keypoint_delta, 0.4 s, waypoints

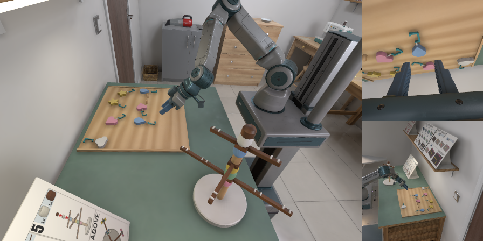R -39 473 641, -63 77 8, -14 -1 -99, 36. Base. Camera 597, 5 64 77, 100 -8 0

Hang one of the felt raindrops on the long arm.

R475564520504503498506504498 B500500500
